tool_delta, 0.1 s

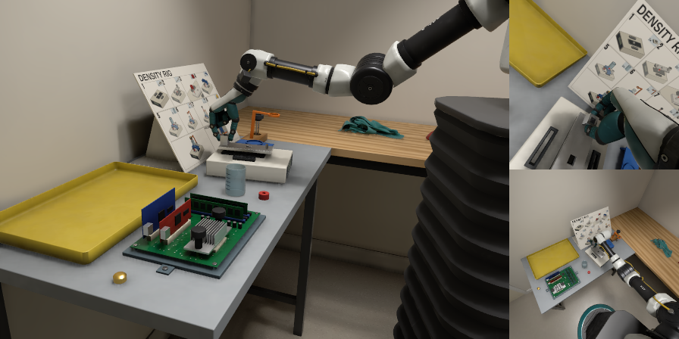R -73 299 1132, 8 99 -7, -98 9 18, 8, tips 16 31 125, 16 62 125, 7 46 62, -10 43 55, -22 42 51. Base. Camera 396, 1 33 94, 100 -4 0

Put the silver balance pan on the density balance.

R500501501500500500492t502518494i502485495m500500500r500500500l501500500 B500500500
